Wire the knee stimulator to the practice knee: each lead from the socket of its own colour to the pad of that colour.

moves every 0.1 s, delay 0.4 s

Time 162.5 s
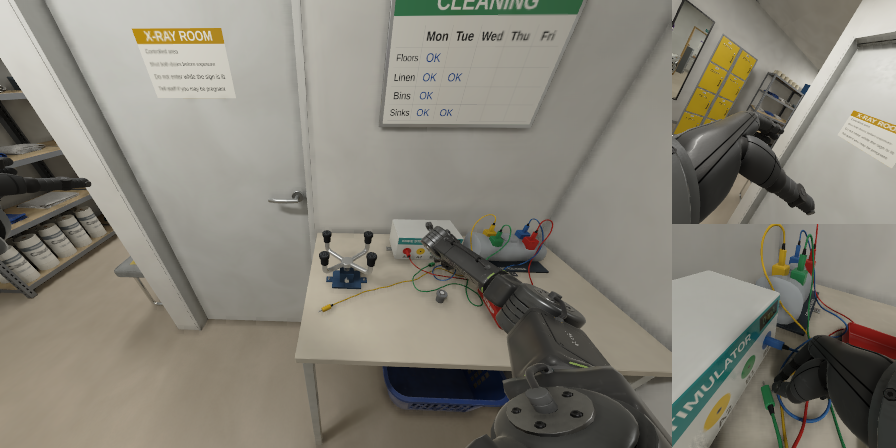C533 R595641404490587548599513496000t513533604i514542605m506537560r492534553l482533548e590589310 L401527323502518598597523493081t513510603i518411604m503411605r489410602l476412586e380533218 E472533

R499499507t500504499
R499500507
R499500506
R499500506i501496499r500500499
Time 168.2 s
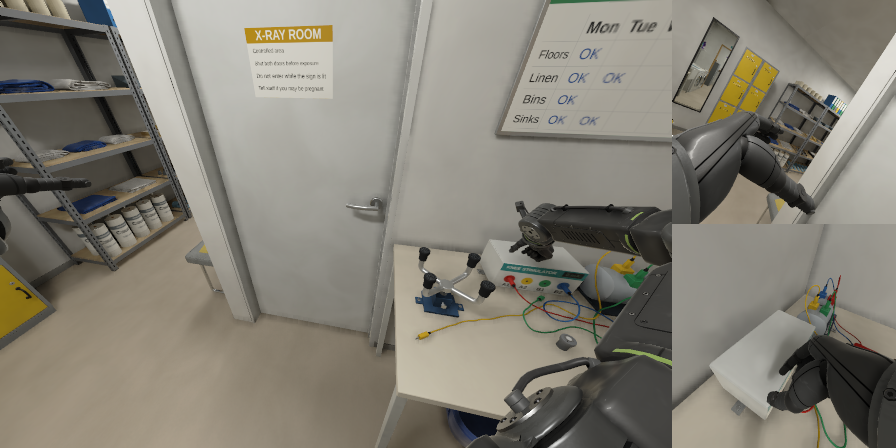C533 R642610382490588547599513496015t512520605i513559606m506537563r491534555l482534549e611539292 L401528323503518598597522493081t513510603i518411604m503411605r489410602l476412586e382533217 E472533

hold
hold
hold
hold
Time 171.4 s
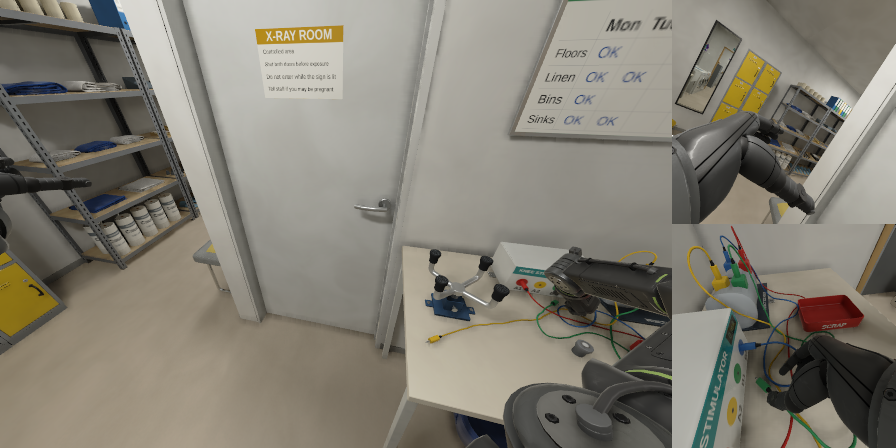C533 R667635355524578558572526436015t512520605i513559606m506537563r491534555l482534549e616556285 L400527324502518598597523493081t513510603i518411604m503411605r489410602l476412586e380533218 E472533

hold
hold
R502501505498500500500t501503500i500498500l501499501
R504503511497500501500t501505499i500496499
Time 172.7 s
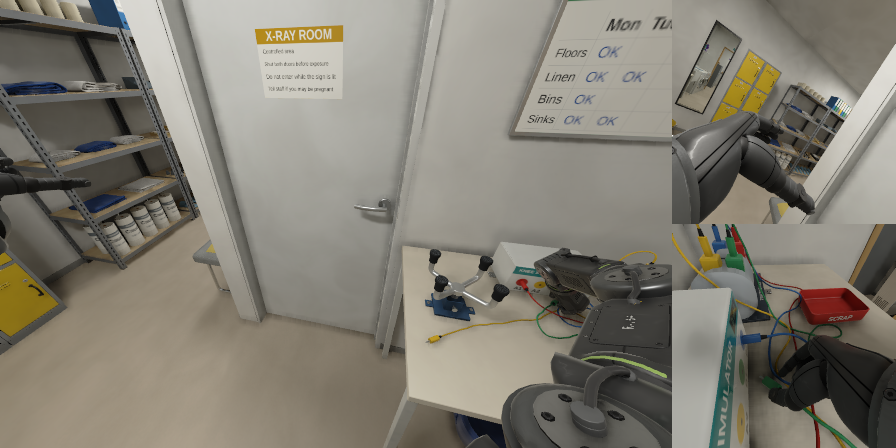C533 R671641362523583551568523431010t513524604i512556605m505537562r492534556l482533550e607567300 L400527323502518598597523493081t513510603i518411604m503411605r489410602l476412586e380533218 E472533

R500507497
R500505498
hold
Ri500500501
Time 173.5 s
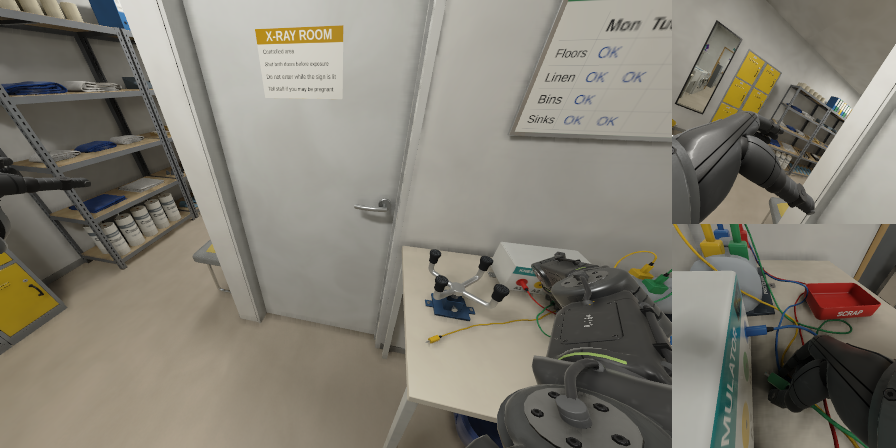C533 R672646363523583550569522431010t512523604i513555605m505537562r492534556l482533550e603573304 L401527323502518598597523493081t513510603i518411604m503411605r489410602l476412586e380533218 E472533

Rt500505500i500496500
Rt500505500i500495500
Rt500504499i500496499
Rt501512496i502487496m500500498r500500498l500500498
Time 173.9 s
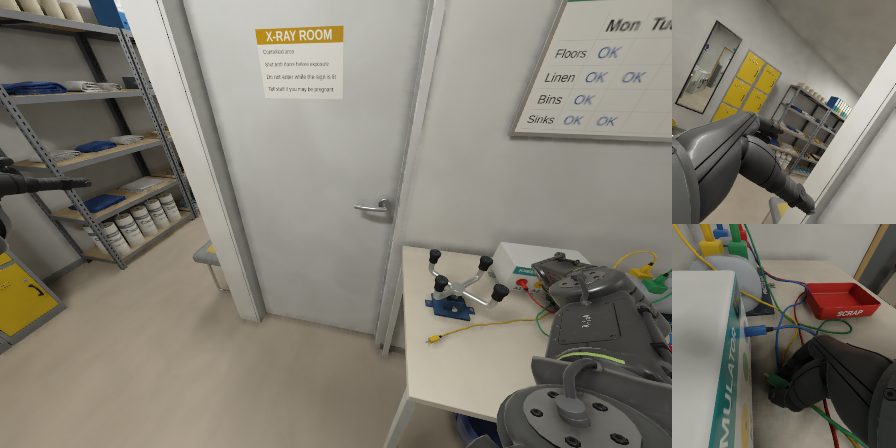C533 R672647363523583550569522431007t513525605i513552605m505537562r492534556l482533550e603573304 L401527324502518598597523493081t513510603i518411604m503411605r489410602l476412586e380533218 E472533

Rt502520493i504480492m500500497
Rt502520492i504479491r500500497
Rm500500497l501500498
Rr500500498
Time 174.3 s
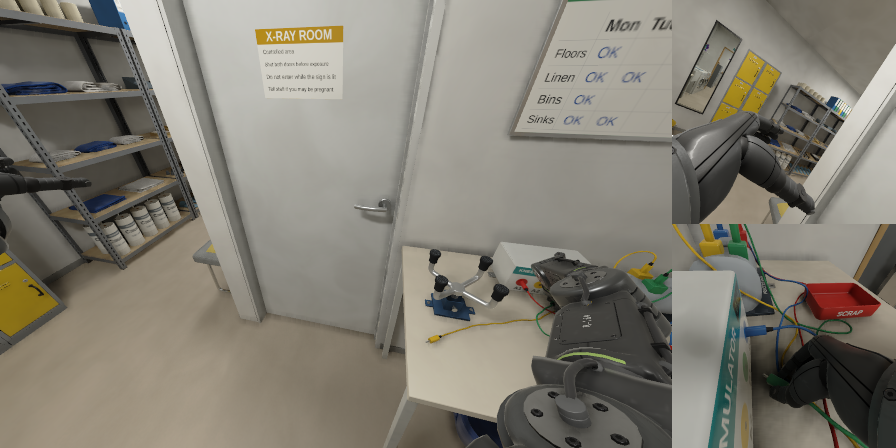C533 R672647363523583550569522431003t513528604i513551606m505537562r492534555l482533550e603573304 L401527324502518598597523493081t513510603i518411604m503411605r489410602l476412586e380533218 E472533

Rm500500497r500500498l501500498
Rr500500498l500500498
hold
Rm500500498r500500498l500500498
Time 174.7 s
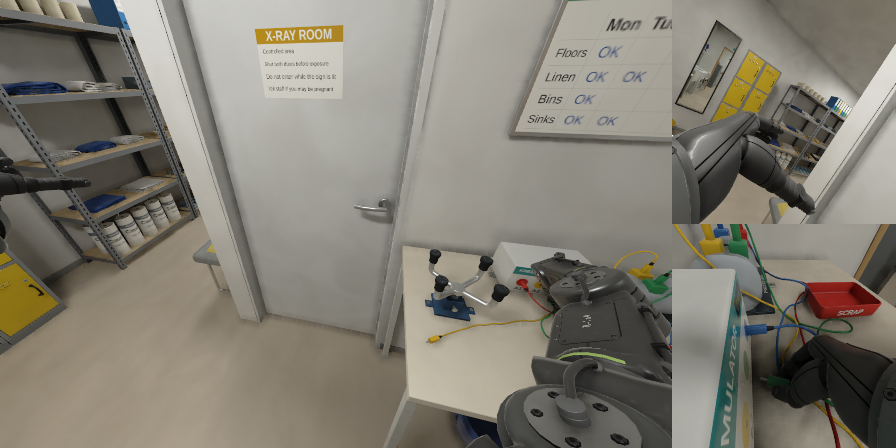C533 R672647363523583550569522431001t511529604i513549605m505537558r492534552l483533547e603573304 L400527323502518598597523493081t513510603i518411604m503411605r489410602l476412586e380533218 E472533

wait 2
Rm500500498r500501498l500501499
R500496497500499499500
R499490495501496497500
R499485492501491495500
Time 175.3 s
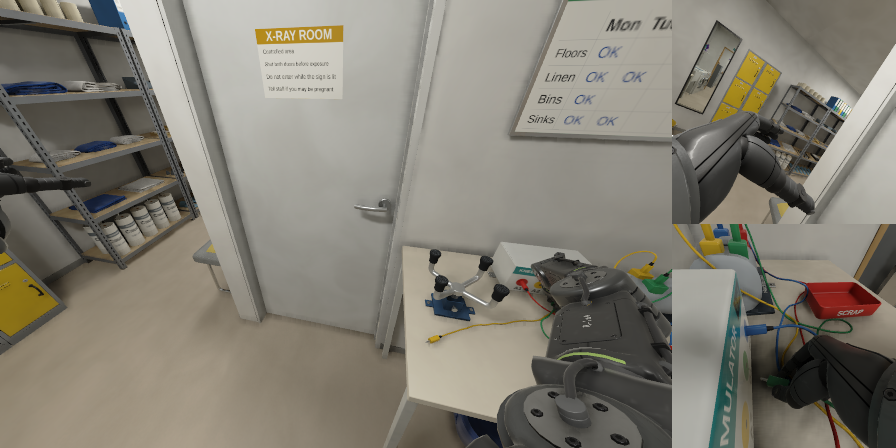C533 R672647363523583550569522431001t511529604i513549605m506537555r492534549l482533544e603573304 L401527323502518598597523493081t513510603i518411604m503411605r489410602l476412586e380533218 E472533

R500483491502487493500
R500484491502484492500
R501487492503482491500
R502489494503481491500
R503491495503481491500
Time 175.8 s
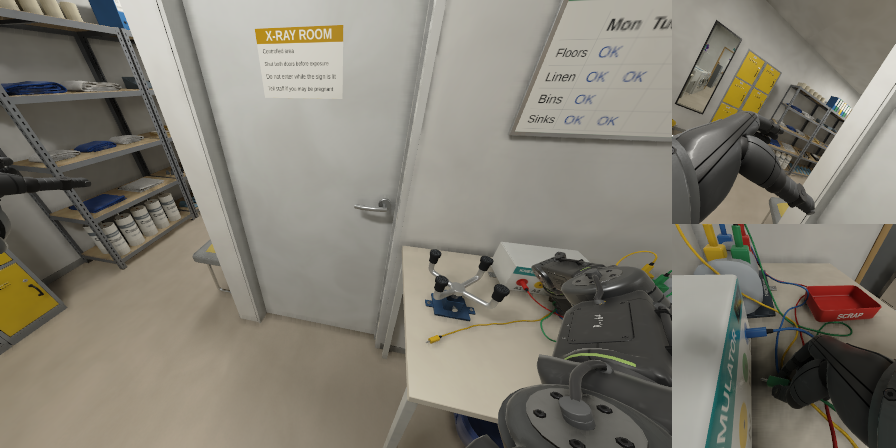C533 R672644362523582552573520435001t511529604i513549605m506537553r492534548l482534543e608566299 L401527323502518598597523493081t513510603i518411604m503411605r489410602l476412586e380533218 E472533

R504492496502481491500
R506493497502482491500
R506495498502483491500
R506496500502484492500
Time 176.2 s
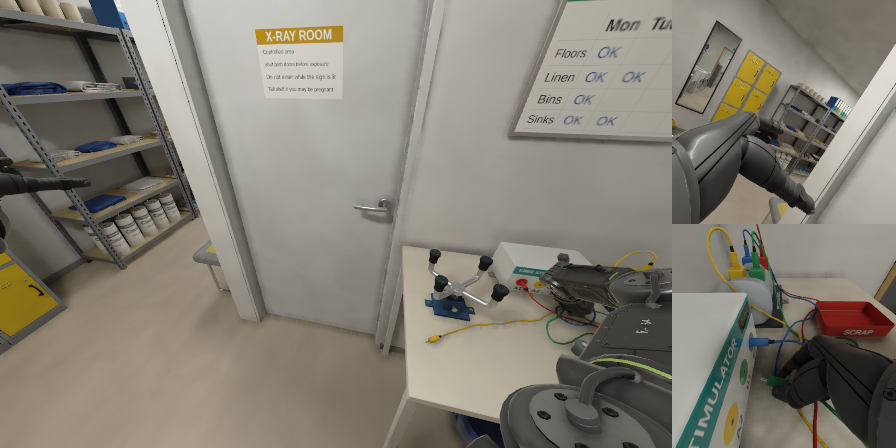C533 R673641360521579558585514450001t511529604i513549605m506537553r492534548l482534543e613561292 L400527323502518598597523493081t513510603i518411604m503411605r489410602l476412586e380533218 E472533

R505497501502488494500
hold
hold
hold
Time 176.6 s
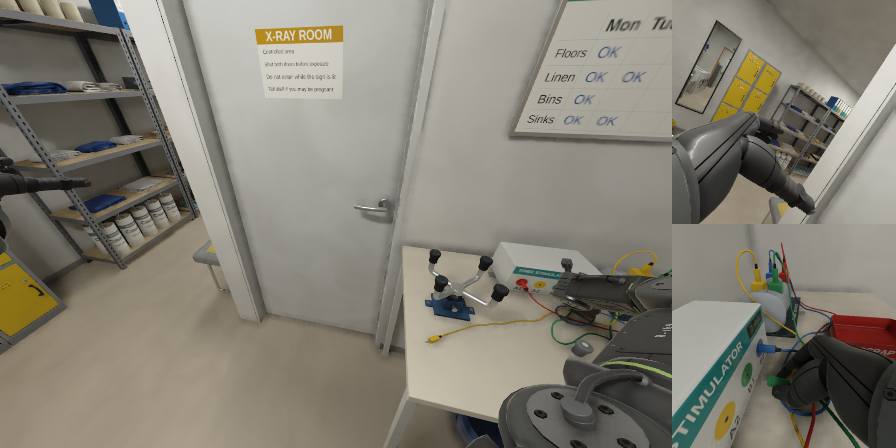C533 R674639360517576563594506467001t511529604i513549605m506537553r492534548l482534543e614559289 L400527323502518598597523493081t513510603i518411604m503411605r489410602l476412586e380533218 E472533

hold
hold
hold
Re502504496 Le500500501
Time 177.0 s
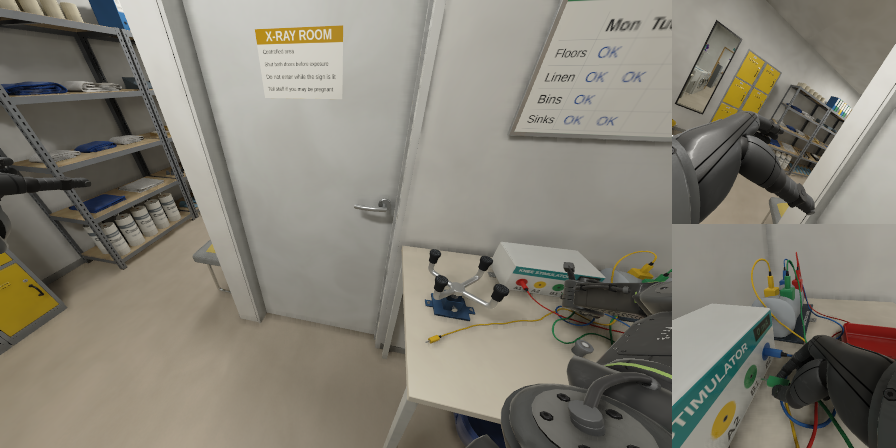C533 R676638360515574565597503475001t511529604i513549605m506537553r492534548l482534543e614559288 L400527324502518598597523493081t513510603i518411604m503411605r489410602l476412586e380533218 E472533

hold
Re504508491 Le500500501
Re503509489
Re504511488
Re504513487
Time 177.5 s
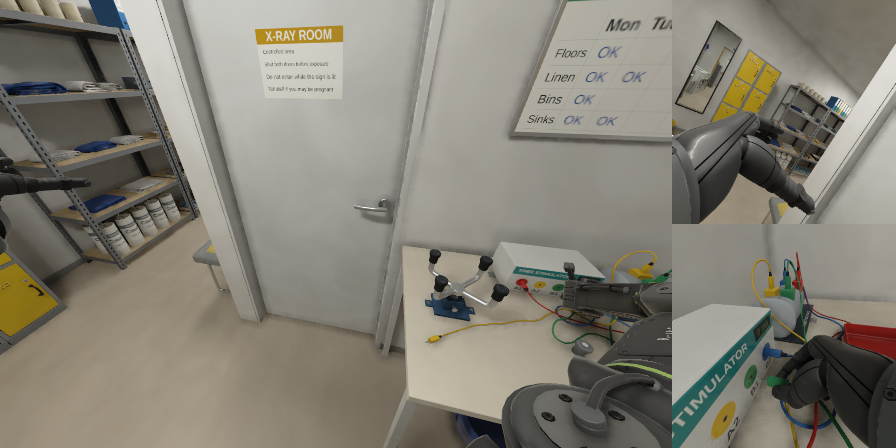C533 R676638360515574565597502475001t511529604i513549605m506537553r492534548l482534543e615560288 L400527324502518598597523493081t513510603i518411604m503411605r489410602l476412586e380533218 E472533

Re504516485
Re504520483
R499499499500499500500e503522481
Re502526481
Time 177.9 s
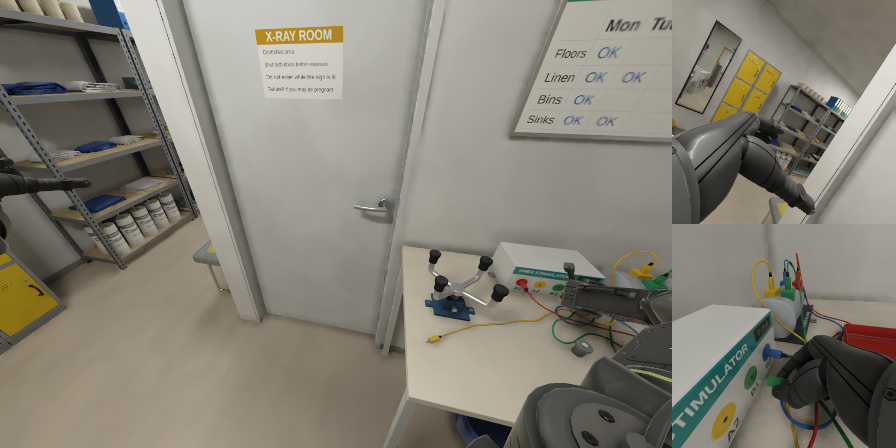C533 R676638360515574565597502475001t511529604i513549605m506537553r492534548l482534543e616563284 L400528324502518598597523493081t513510603i518411604m503411605r489410602l476412586e379533218 E472533

Re501531483
R499500499e498534483
Re495537484
Re492539487
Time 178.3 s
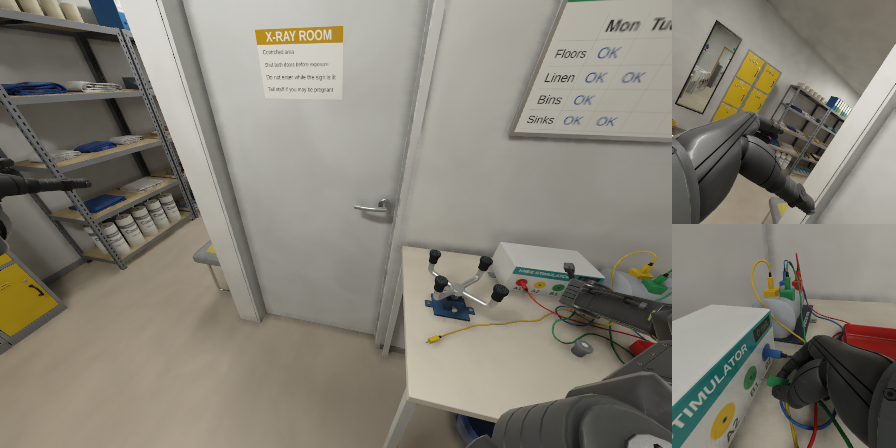C533 R676638360515574565597502475001t511530604i513549605m506537553r492534548l482534543e617569279 L400528324502518598597523493081t513510603i518411604m503411605r489410602l476412586e379533218 E472533

Re489540490
Re486540493
Re484540496
R499500499501500500500m500501499r499501499l500501499e482537499
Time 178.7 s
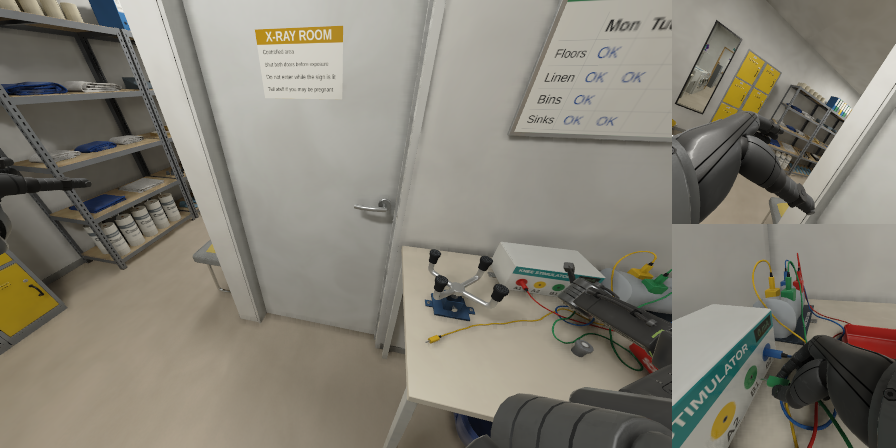C533 R676638361515574565597502476001t511530604i513549605m506537553r492534548l482534543e616579274 L400527324502518598597523493081t513510603i518411604m503411605r489410602l476412586e379533218 E472533

R500500500504498499500e485529498
R500500501507496499500
R501500502510495498500
R501499502510495498500
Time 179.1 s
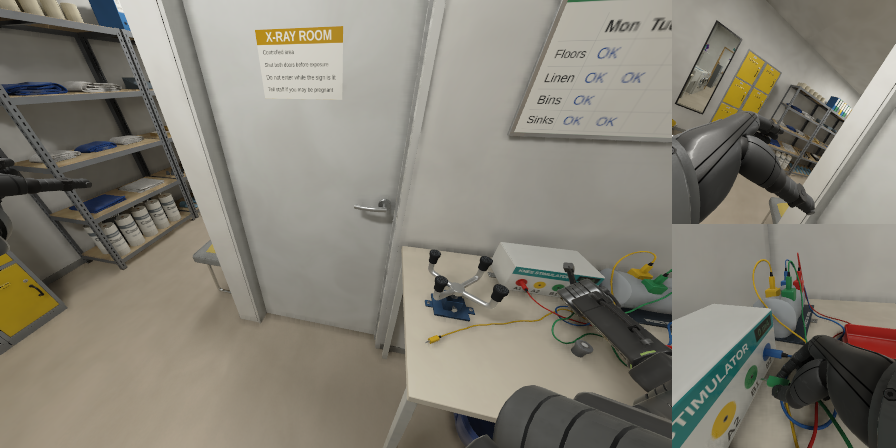C533 R676638361514574565597502476001t511530604i513549605m506537553r492535548l482534543e612592272 L400528324502518598597523493081t513510603i518411604m503411605r489410602l476412586e379533218 E472533

R500500501508496498500
R500499500
hold
hold
